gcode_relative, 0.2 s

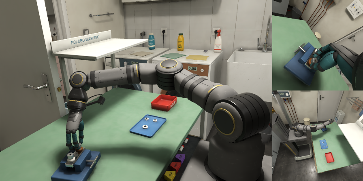R 537 102 84, 0 -1 -100, -27 96 -1, 21, tips 14 21 105, 20 54 106, 5 55 105. Base. Camera 35 534 512, 48 -80 -36, -87 -49 -6

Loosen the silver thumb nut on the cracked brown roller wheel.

G91 G1 X0.0 Y-0.2 Z0.6 A-0.5 B0.1 C-23.4 S28.3
M100 (thumb) -0.4 2.4 0.0
M100 (index) 0.2 -0.3 -1.0
